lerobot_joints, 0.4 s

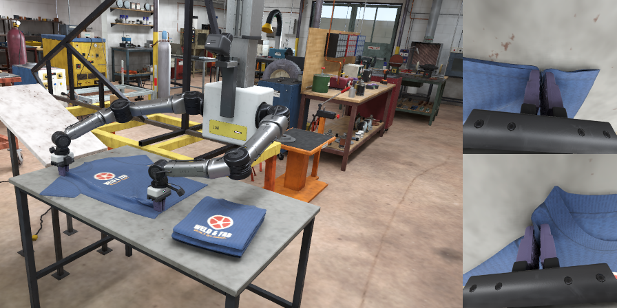R joints 71 63 -98 45 103 -66 -111, 496 -690 14, 0 0 -100, -100 -1 0, 7. L joints 72 3 -96 77 74 -79 -14, 503 -80 15, 0 0 -100, 100 0 0, 6. Torso joints 319. Base. Camera 1614 826 762, -84 -44 -32, -48 87 7
{"right_j1.pos": 71.2, "right_j2.pos": 63.5, "right_j3.pos": -98.2, "right_j4.pos": 44.9, "right_j5.pos": 102.6, "right_j6.pos": -66.4, "right_j7.pos": -111.1, "right_grip.pos": 7, "left_j1.pos": 71.8, "left_j2.pos": 3.0, "left_j3.pos": -96.0, "left_j4.pos": 76.5, "left_j5.pos": 73.5, "left_j6.pos": -79.0, "left_j7.pos": -14.1, "left_grip.pos": 7, "t1.pos": 319.4, "forward.pos": 0.0, "left.pos": 0.0, "turn_left.pos": 0.0}

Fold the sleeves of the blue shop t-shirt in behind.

{"right_j1.pos": 71.9, "right_j2.pos": 64.1, "right_j3.pos": -98.1, "right_j4.pos": 45.8, "right_j5.pos": 102.0, "right_j6.pos": -66.9, "right_j7.pos": -109.6, "right_grip.pos": 8, "left_j1.pos": 72.1, "left_j2.pos": 3.4, "left_j3.pos": -95.8, "left_j4.pos": 77.1, "left_j5.pos": 73.8, "left_j6.pos": -79.4, "left_j7.pos": -14.5, "left_grip.pos": 8, "t1.pos": 319.2, "forward.pos": 0.0, "left.pos": 0.0, "turn_left.pos": 0.0}
